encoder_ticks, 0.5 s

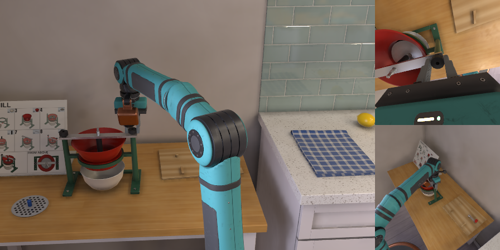R joints -17 3 91 0 86 -151, 668 181 232, 0 0 -100, -21 -98 0, 31. Camera -682 284 902, 88 -20 -44, -23 -97 0
1860,2086,3079,2049,3022,327,31

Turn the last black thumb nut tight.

1859,2087,3079,2046,3024,1160,24
